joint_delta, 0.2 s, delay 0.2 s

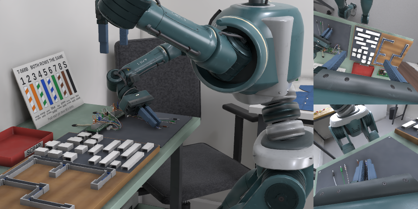R joints 74 27 -101 76 -46 93 -117, 344 -80 824, -80 30 -53, 35 94 1, 11. L joints 132 50 -98 113 -56 102 -116, 353 200 1126, 0 0 -100, 0 100 0, 110. Torso joints 348. Base. Camera -212 1418 1376, 33 -90 -29, -94 -35 1

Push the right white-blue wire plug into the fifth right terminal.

R493498499499497496496500 L500500500499500500500500 B500500500
